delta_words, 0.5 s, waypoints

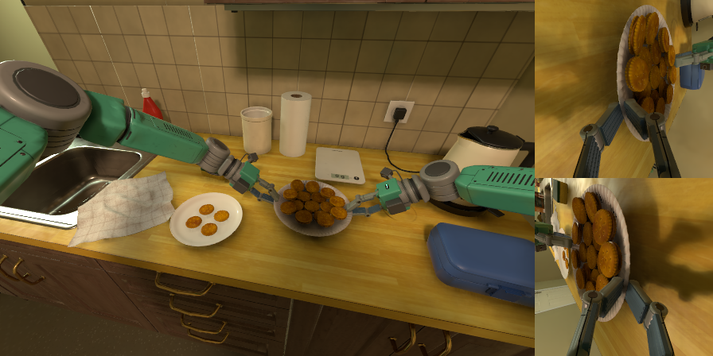R 237 453 432, -78 61 16, 59 79 -14, 4. L 19 451 476, 78 60 -16, 59 -80 -14, 4. Base. Camera 489, 0 62 79, 100 0 0

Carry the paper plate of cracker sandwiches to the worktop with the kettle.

R down 16 away 2 cw 1 close 4 L down 16 tipaway 0 close 4 B500500500
